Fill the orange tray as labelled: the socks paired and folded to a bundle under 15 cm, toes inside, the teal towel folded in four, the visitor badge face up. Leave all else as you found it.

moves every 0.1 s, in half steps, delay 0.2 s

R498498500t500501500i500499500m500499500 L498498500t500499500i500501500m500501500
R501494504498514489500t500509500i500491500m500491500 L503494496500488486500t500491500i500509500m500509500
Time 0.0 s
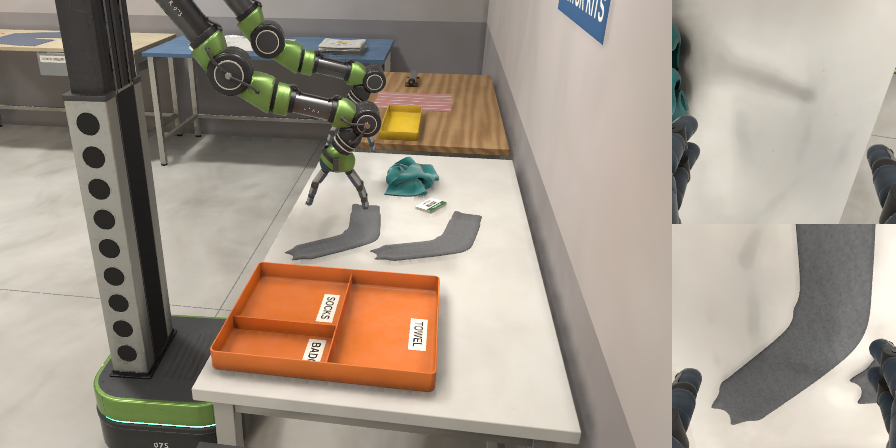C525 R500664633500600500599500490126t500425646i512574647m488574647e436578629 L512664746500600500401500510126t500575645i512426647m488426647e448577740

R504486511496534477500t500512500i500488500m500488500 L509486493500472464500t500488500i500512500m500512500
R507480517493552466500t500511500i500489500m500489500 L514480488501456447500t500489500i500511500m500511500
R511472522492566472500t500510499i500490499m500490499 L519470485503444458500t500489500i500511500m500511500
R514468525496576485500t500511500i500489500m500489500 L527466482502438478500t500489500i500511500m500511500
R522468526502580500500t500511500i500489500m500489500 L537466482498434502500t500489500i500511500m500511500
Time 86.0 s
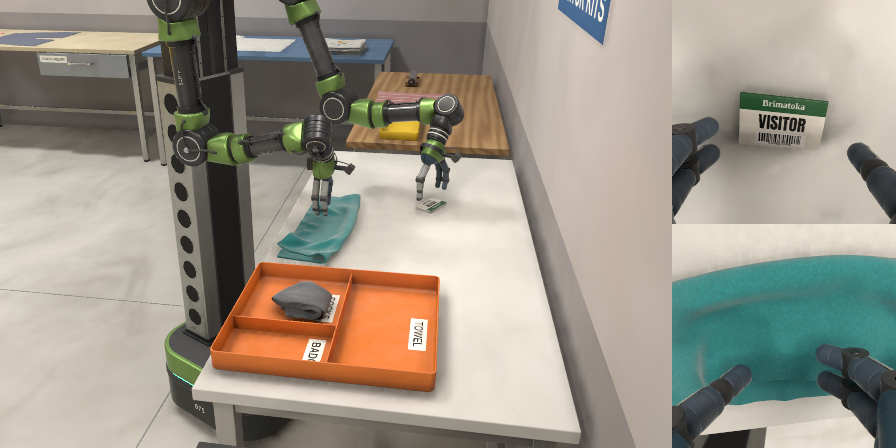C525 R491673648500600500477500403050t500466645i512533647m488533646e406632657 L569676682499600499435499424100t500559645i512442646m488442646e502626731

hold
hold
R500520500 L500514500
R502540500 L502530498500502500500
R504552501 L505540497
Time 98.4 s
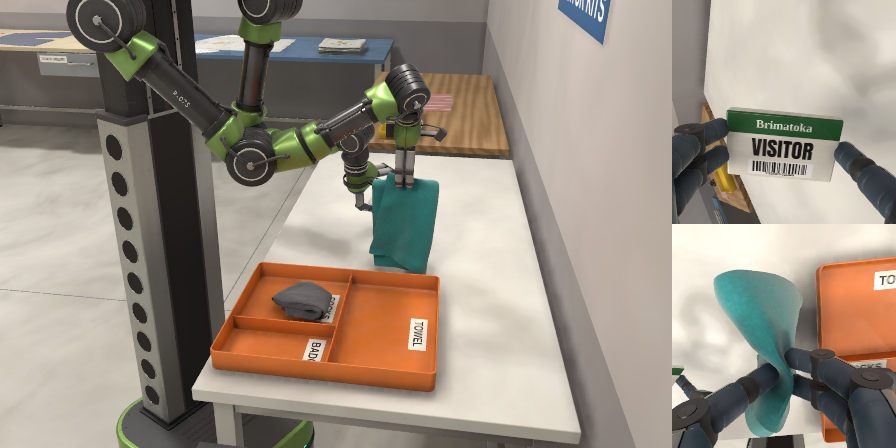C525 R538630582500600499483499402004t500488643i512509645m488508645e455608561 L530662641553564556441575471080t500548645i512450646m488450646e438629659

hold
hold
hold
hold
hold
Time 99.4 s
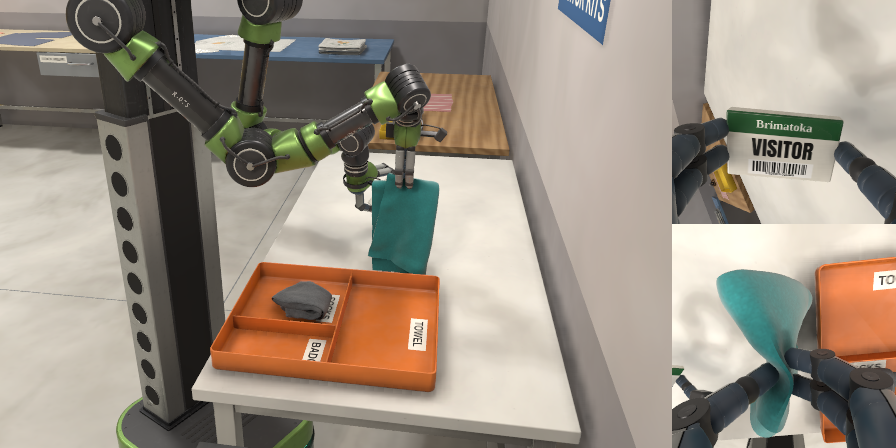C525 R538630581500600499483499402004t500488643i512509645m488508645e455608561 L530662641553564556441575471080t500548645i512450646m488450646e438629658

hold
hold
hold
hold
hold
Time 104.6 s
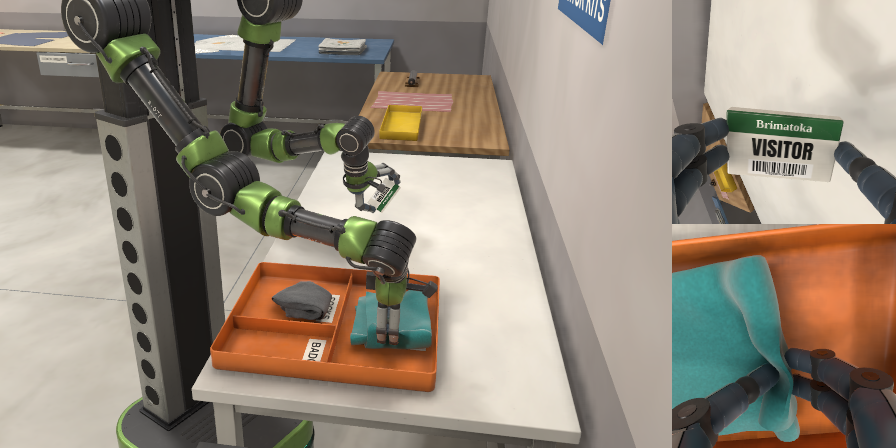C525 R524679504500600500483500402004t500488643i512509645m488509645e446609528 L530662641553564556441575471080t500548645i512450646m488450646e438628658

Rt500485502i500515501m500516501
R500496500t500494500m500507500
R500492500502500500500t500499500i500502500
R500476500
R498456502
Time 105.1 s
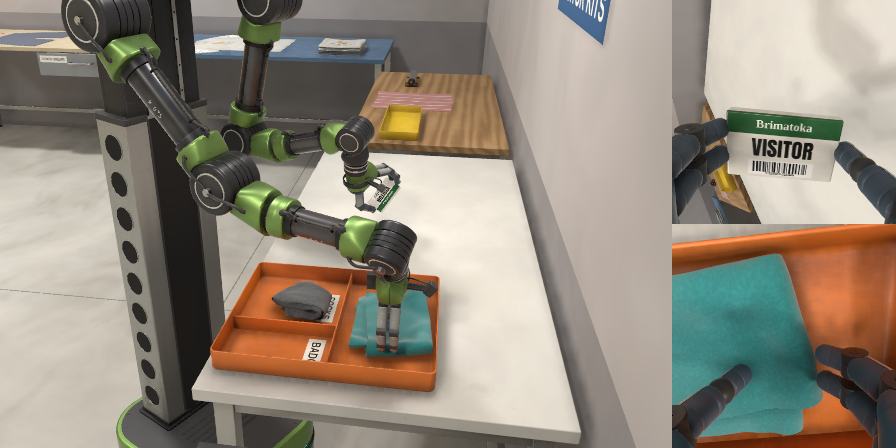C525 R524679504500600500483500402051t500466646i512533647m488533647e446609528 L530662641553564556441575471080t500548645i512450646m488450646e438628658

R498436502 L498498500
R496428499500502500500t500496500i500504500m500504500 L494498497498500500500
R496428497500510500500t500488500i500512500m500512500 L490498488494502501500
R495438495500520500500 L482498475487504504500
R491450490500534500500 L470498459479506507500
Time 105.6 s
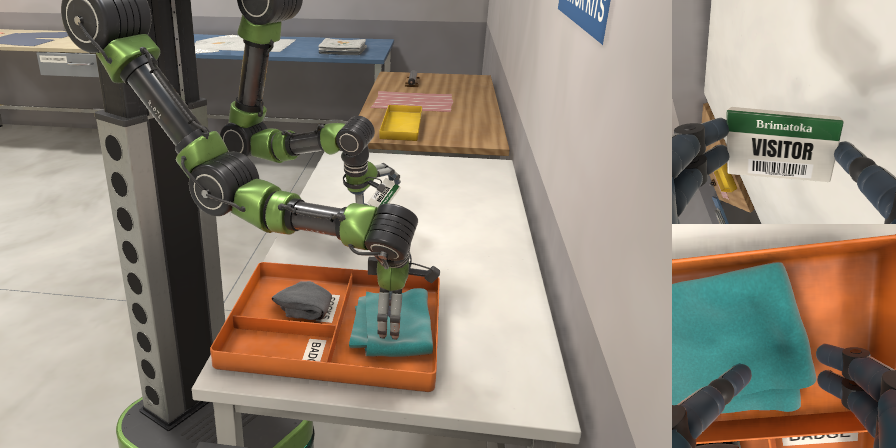C525 R525669504500600500482500402052t500465646i512534647m488534647e446610528 L530662640553564556441575470080t500548645i512450646m488450646e438628659

R490462486500544500500 L460498445472508510500
R488468484500554500500 L454496436468510511500
R489472482500558500500 L451496431466512513500
R487474482500560500500 L449496429463514514500
R489474482500560500500 L449498427463514514500
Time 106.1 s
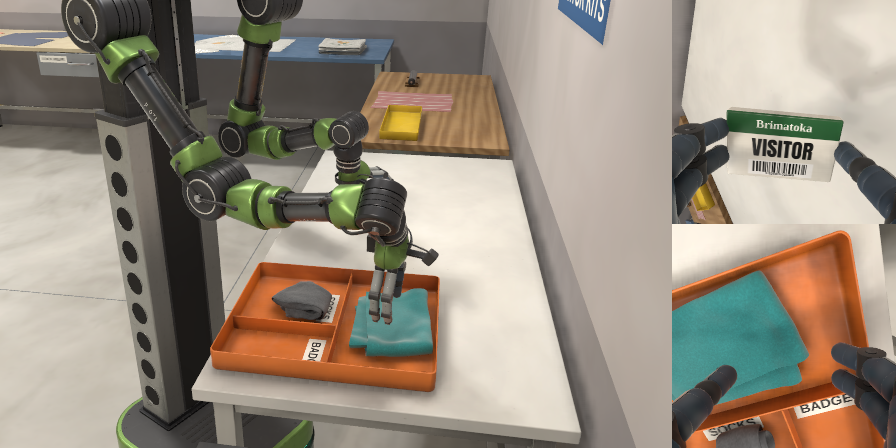C525 R523658502500600500458500409074t500454646i512545647m488545647e442613529 L524662631552574543436567462080t500548645i512450646m488450646e436628661

R486474484500560500500 L451498427463516516500
R489472482500560500500 L451498427465516517500
R489474482498558500500 L451498429465518517500
R489474482498558498500 L449498427467520517500
R488476484498556498500 L450498425466520519500
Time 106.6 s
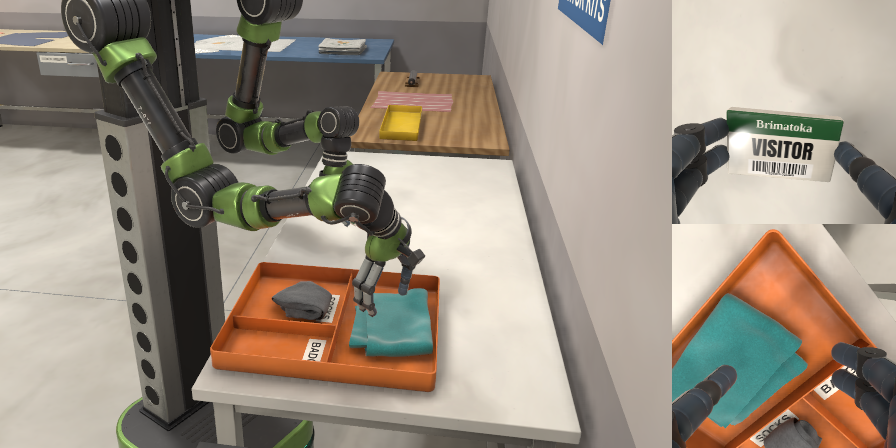C525 R521653498500600501422500437074t500454646i512545647m488545647e436617531 L513662615546587516425548454080t500548645i512450646m488450646e435626665

R488478484500552500500 L446500420470522521500
R492482487500546500500 L443500416474524522500
R492488489500538500500 L440500409478526525500
R493492493498532500500 L437500402484526526500
R495496493498524500500 L439500403488526526500
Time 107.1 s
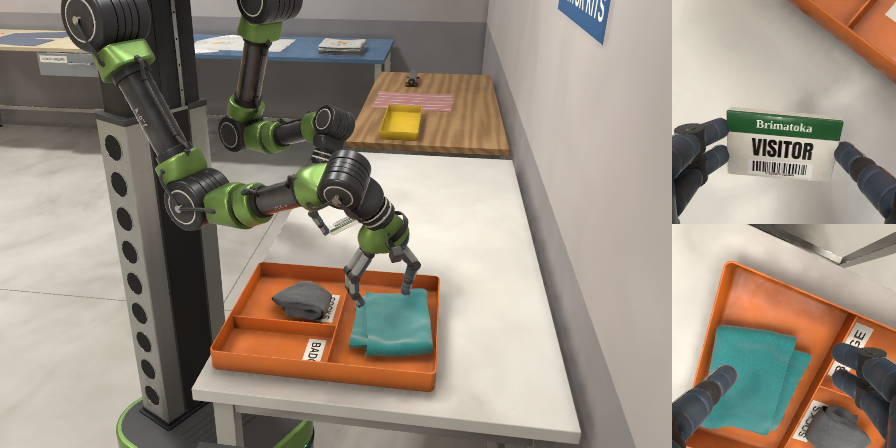C525 R519648494500600500404500473074t500454646i512545647m488545647e433619533 L501662597533594490413526458080t500548645i512450646m488450646e436626667

R496498497500516500500 L455498430493520519500
L476498464
hold
hold
hold
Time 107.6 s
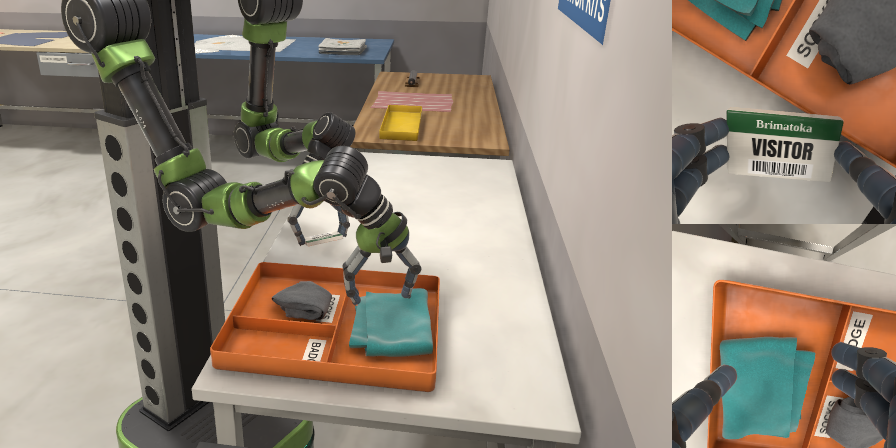C525 R518647492500600500400500490074t500454646i512545647m488545647e431620534 L490662580516596478405509472080t500548645i512450646m488450646e446629663

R464500470500504500500 L492500474502502498500
R433500440500508500500 L484500447507504497500
R404500415500512500500 L478498423509506495500
R399498410498512500500 L475498419509506493500
R399498412498514502500 L473498417509508495500
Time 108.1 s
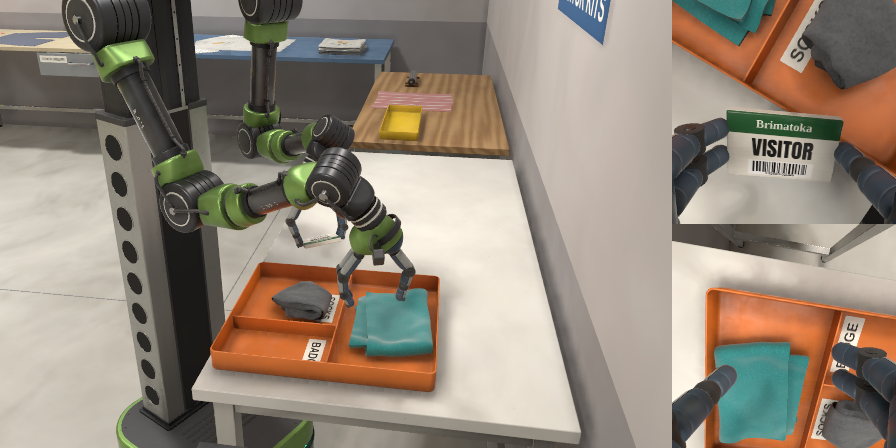C525 R514647488500600500400500493074t500454646i512545647m488545647e429621533 L489662576516596479404510473080t500548645i512450646m488450646e449630661

R398498416500514502500 L474500415511508498500
R398498420500514502500 L473500406510508502500
R397500426500512500500 L473500396509508506500
R396498430500512500500 L470500386509510510500
R393498434500514500500 L467500379510510514500
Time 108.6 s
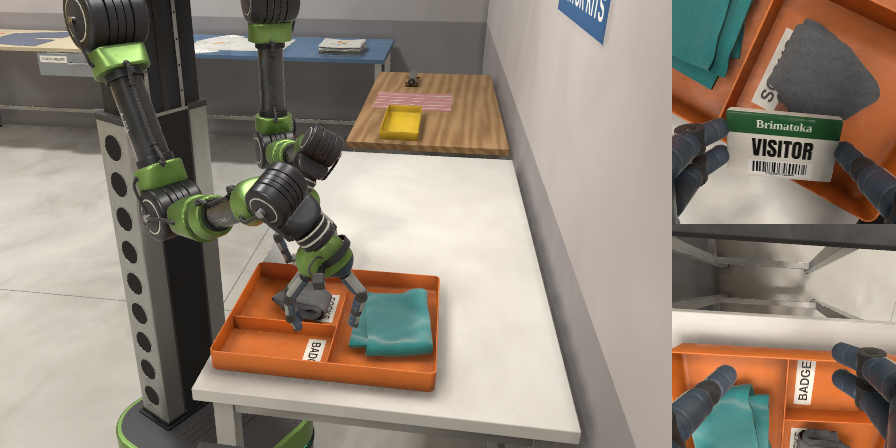C525 R492647469500600500400500503074t500454646i512545647m488545647e419623529 L484663558518597486403515479080t500548645i512450646m488450646e460632645

R393498436500514502500 L468500375510510514500
R393500438500514502500 L468500373510510516500
R395498438498512502500 L468500375510510516500
R396498442500512502500 L467504379510508516500
R407498450500512502500 L471514392508508511500
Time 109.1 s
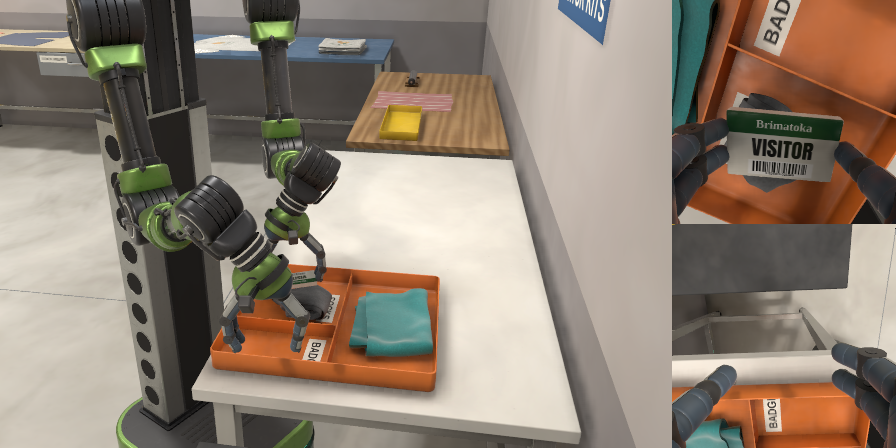C525 R469647454500600500401500513074t500454646i512545647m488545647e411625526 L477663531509599493401508487080t500548645i512450646m488450646e467628618

R421498461500512500500 L475526409505506509500
R439498474498510500500 L479542430501506504500
R454496484498508500500 L484550447500504502500
R473496493 L491540470
R486496498500502502500
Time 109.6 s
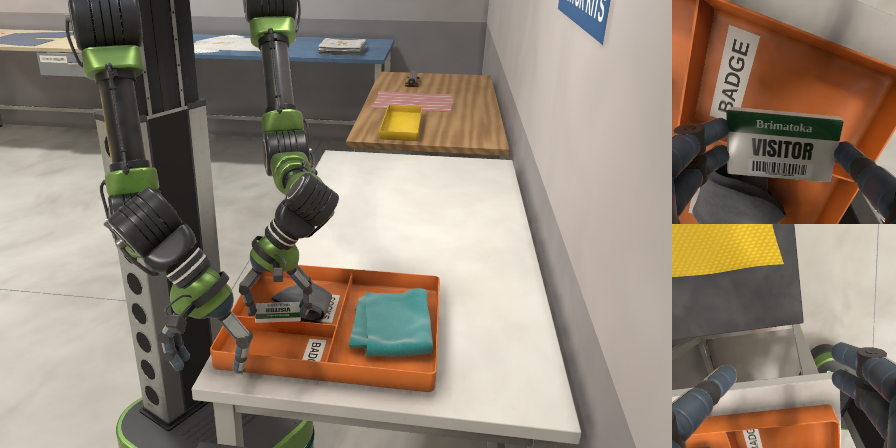C525 R449648443501600500402501521074t500454646i512545647m488545647e405624523 L470668508500600500400500493080t500548645i512450646m488450646e470617594

R496498501
L499500504
hold
Lm500518499
hold
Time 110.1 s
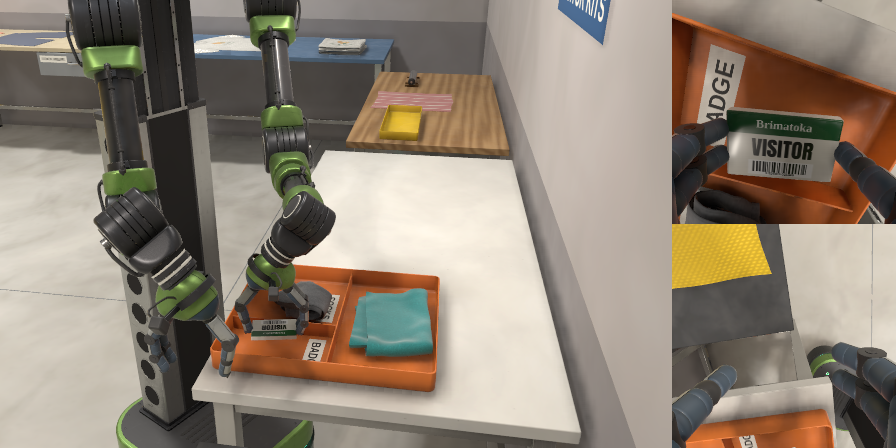C525 R446647442500600500403500523074t500454646i512545647m488545647e404625523 L469673504500600500400500494080t500548645i512450646m488450646e470614590

R501498504
hold
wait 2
L500518502
L500538502
L500552502
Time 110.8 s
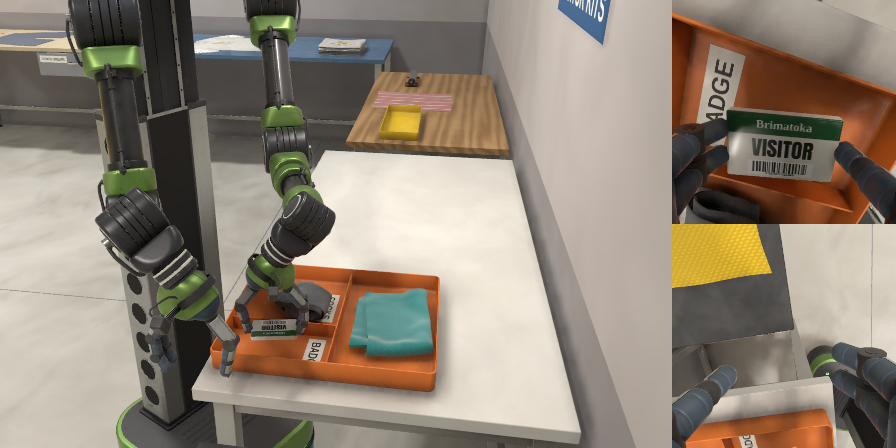C525 R446647442500600500403500523074t500454646i512545647m488545647e404625523 L469673504500600500400500494080t500548645i512450646m488450646e470614590

L500548502
L500536502500500500500
L500524502
L499516504
L499514504t500484499i500514499m500514499
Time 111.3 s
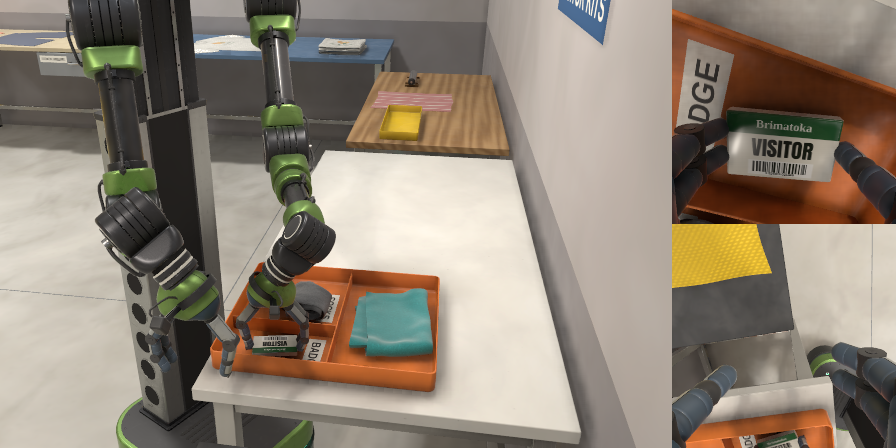C525 R446647442500600500403500523074t500454646i512545647m488545647e404625523 L469683504500600500400500494080t500548645i512450646m488450646e471613589

Lt500495500i500505500m500505500
L500504502t500501500i500499500m500499500
Lt500502500i500498500m500498500
Lt500503500i500496500m500496500
Lt500503500i500495500m500495500
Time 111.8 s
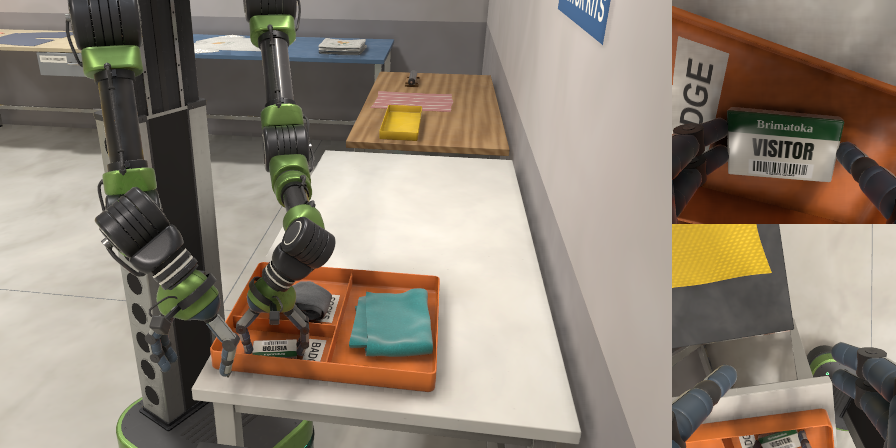C525 R446647442500600500403500523074t500454646i512545647m488545647e404625523 L469685504500600500400500494083t500550645i512449646m488450646e471612588

Lt500512500i500489500m500489500
Lt500509500i500488500m500488500
Li500490500m500489500
Li500494500
hold
Lt500498501i500501501m500501501
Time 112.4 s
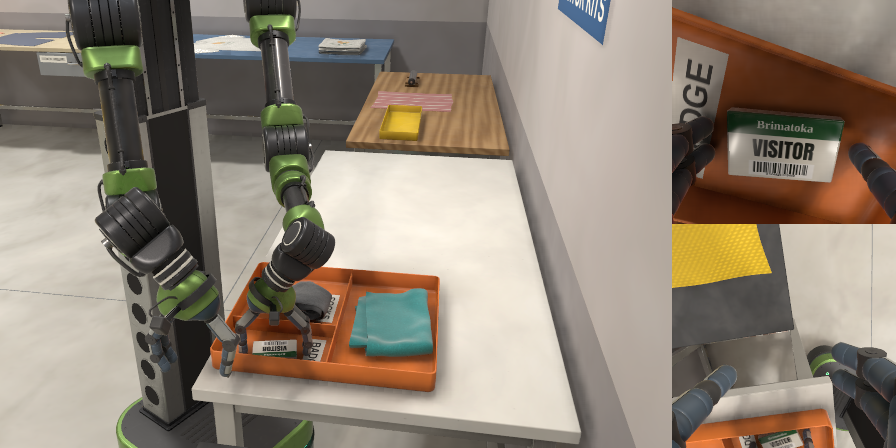C525 R446647442500600500403500523074t500454646i512545647m488545647e404625523 L469685504500600500400500494107t500560645i512437646m488437646e471612588

Lt500491502i500509502m500508502
Lt500483501i500515502m500515502
Lt500479500i500519502m500519502
L499500504t500485500i500515501
L499496504t500495500i500512500m500512500
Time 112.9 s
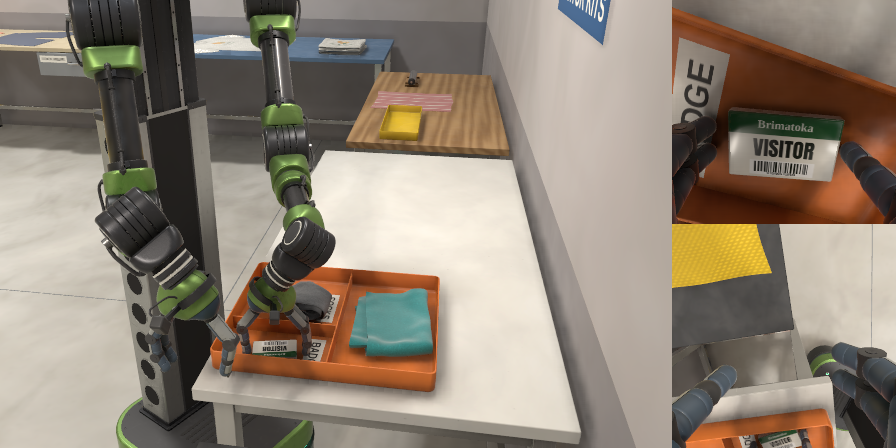C525 R446647442500600500403500523074t500454646i512545647m488545647e404625523 L469685503500600500400500494091t500550647i512442648m488442648e471612588

L499474504t500494499i500509499m500509499
L499446504t500496499i500505499m500505499
R499496504 L500420502t500502499i500498499m500498499
L501412504t500503500
L509412510500496500500
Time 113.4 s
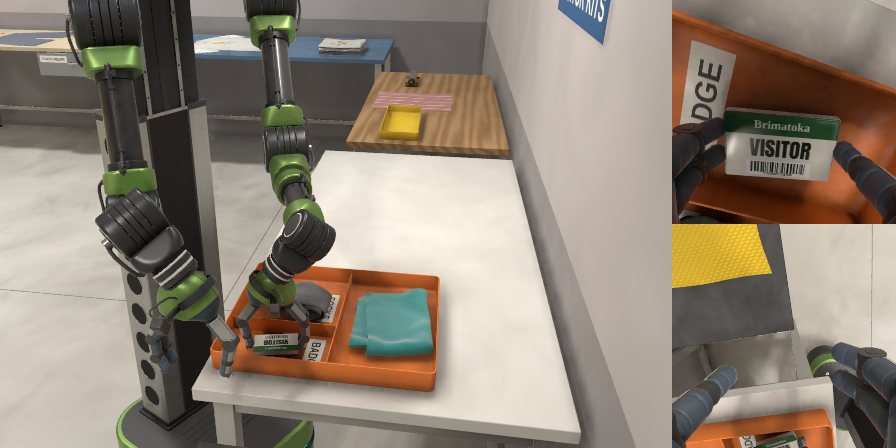C525 R446648442500600500403500523074t500454646i512545647m488545647e404625523 L469680504500600500400500494082t500547646i512448647m488448647e471613589

L520416515500490500500t500499500i500501500m500501500
L540424527500480500500t500506500i500499500m500499500
L561430538500472500500t500511500i500494500m500494500
L583438552502462500500
L595442560502456500500
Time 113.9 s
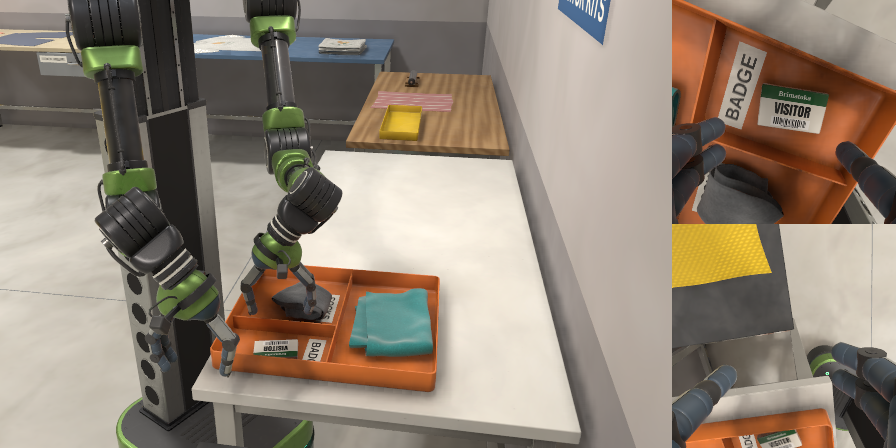C525 R446647442500600500403500523074t500454646i512545647m488545647e404625523 L473661506500600499401500487088t500552646i512446647m488446647e471615592

L605446566502452500500
L607448566500450500500
L609452567500450500500
L609458565500450498500
L611466565502448498500
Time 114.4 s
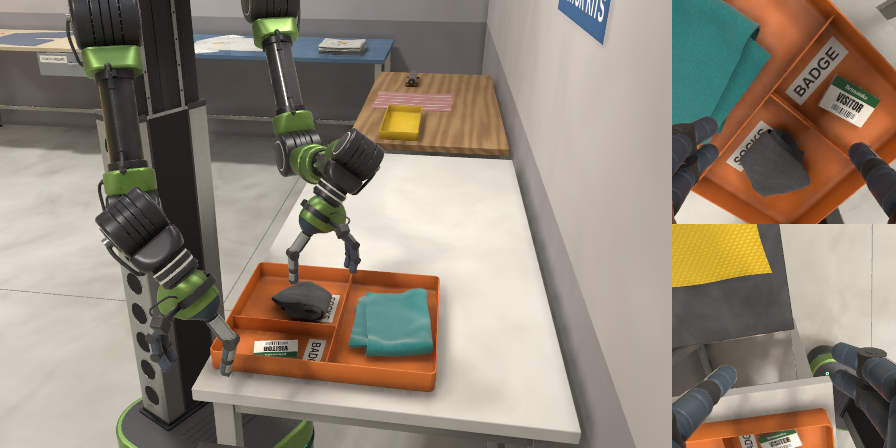C525 R446647443500600500403500523074t500454646i512545647m488545647e404625523 L495649519499600500411499454102t500560646i512441647m488441647e478620602

L613472563502448498500
L617478566500446500500
L617484566500446500500
L619486566500446500500
L617486564500448498500
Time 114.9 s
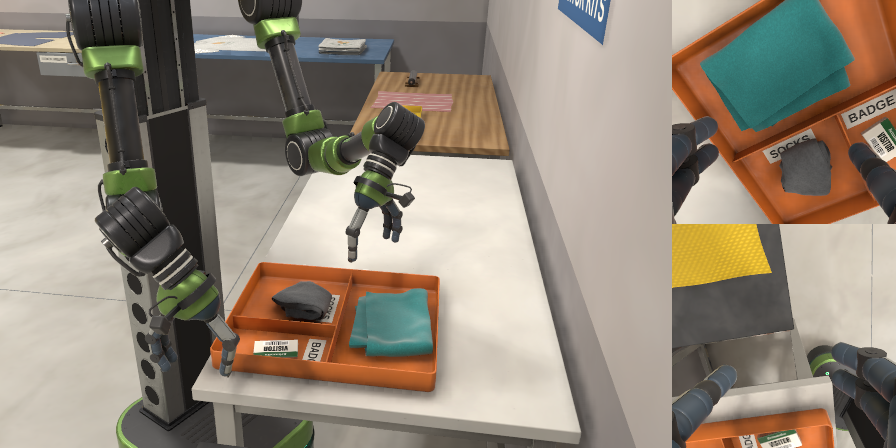C525 R446647442500600500403500523074t500454646i512545647m488545647e404625523 L520643532499600500436499424102t500560646i512441647m488441647e484622609

L619484564500448498500
L612486561500450498500
L578490543500464498500
hold
L509496508
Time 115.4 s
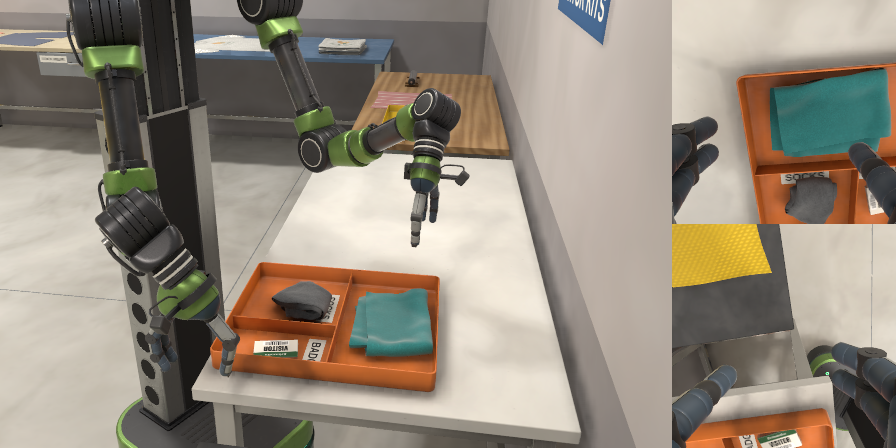C525 R446647443500600500403500523074t500454646i512545647m488545647e404625523 L545640545499600500470499405102t500560646i512441647m488441647e492621615

hold
L498498502500500500500
hold
hold
hold
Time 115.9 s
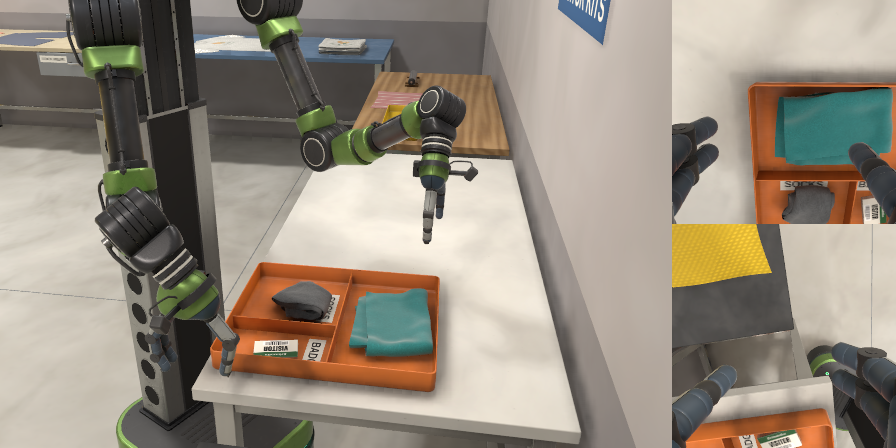C525 R446647443500600500403500523074t500454646i512545647m488545647e404625523 L548640547500600500475500403102t500560646i512441647m488441647e494621616

hold
hold
hold
hold
hold
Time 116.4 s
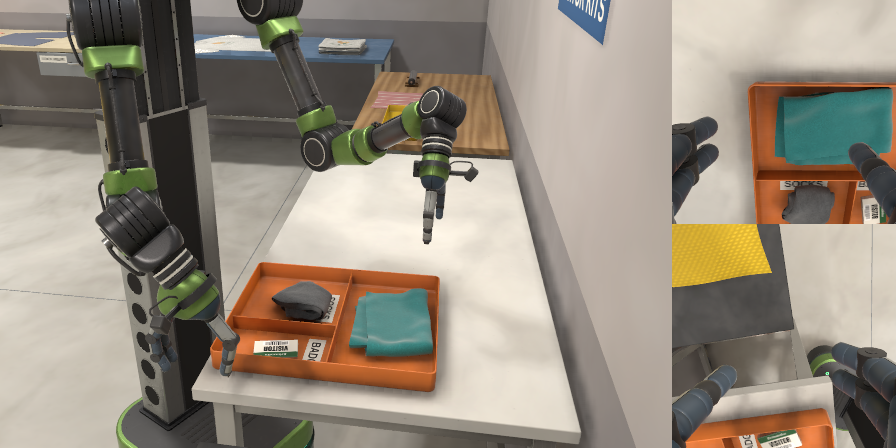C525 R446647443500600500403500523074t500454646i512545647m488545647e404625523 L548640547500600500475500403102t500560646i512441647m488441647e494621616

hold
hold
hold
hold
hold
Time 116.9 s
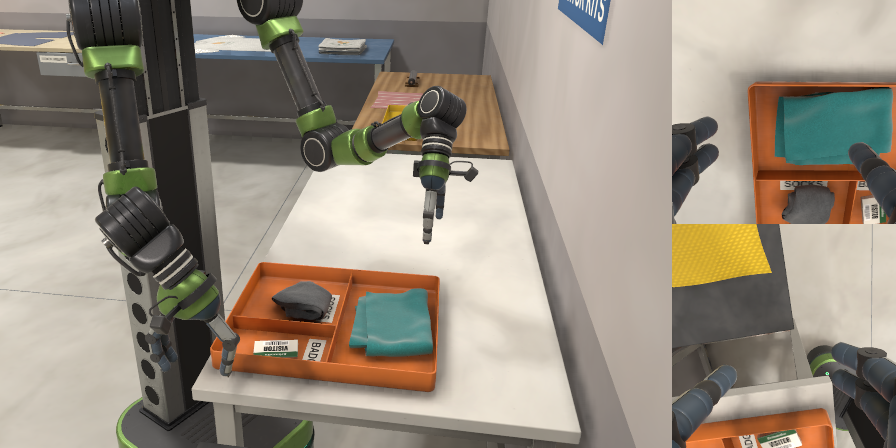C525 R446647443500600500403500523074t500454646i512545647m488545647e404625523 L548640547500600500475500403102t500560646i512441647m488441647e494621616

done
